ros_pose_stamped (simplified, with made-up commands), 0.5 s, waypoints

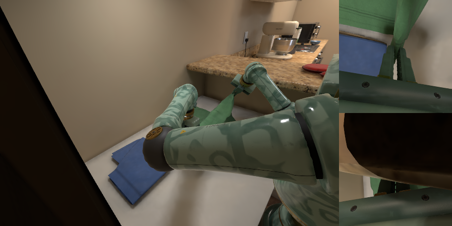R 463 -362 212, 51 -41 -76, -86 -21 -47, 4. L 474 76 140, -1 0 -100, -100 -1 1, 8. Base. Camera 143 477 591, 62 -59 -52, -71 -70 -6
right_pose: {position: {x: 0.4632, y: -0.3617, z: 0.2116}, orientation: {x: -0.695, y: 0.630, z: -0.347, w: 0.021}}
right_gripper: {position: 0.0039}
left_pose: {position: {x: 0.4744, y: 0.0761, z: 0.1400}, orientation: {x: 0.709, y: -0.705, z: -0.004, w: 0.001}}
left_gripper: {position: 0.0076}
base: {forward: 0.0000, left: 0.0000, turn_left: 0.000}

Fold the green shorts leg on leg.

right_pose: {position: {x: 0.5215, y: -0.3655, z: 0.2065}, orientation: {x: -0.701, y: 0.619, z: -0.352, w: 0.045}}
right_gripper: {position: 0.0000}
left_pose: {position: {x: 0.5057, y: 0.0763, z: 0.1367}, orientation: {x: 0.708, y: -0.706, z: -0.005, w: -0.004}}
left_gripper: {position: 0.0042}
base: {forward: 0.0001, left: -0.0002, turn_left: 0.000}
